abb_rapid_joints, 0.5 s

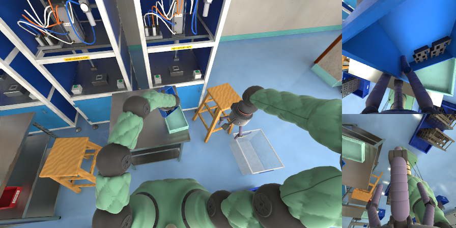R joints 13 0 1 124 -25 53 26, 371 -329 421, 0 0 -100, -42 -91 0, 102. L joints -19 59 20 66 -76 50 -64, 689 43 204, 44 38 -81, 66 -75 0, 9. Torso joints 348. Camera 48 -6 1048, 56 -3 -83, -5 -100 0
T_ROB_R: MoveAbsJ [13.4,-0.3,1.3,123.7,-24.5,53.0,26.2], vmax, fine, tool0;
T_ROB_R: g_MoveTo 101.9;
T_ROB_L: MoveAbsJ [-18.5,58.7,20.2,66.4,-76.2,50.0,-64.5], vmax, fine, tool0;
T_ROB_L: g_MoveTo 8.7;
Set_torso [348.5];

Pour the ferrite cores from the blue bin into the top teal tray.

T_ROB_R: MoveAbsJ [13.3,-0.3,1.3,123.7,-24.5,53.0,26.2], vmax, fine, tool0;
T_ROB_L: MoveAbsJ [-20.9,60.6,24.7,64.5,-95.1,52.2,-54.0], vmax, fine, tool0;
T_ROB_L: g_MoveTo 0.0;
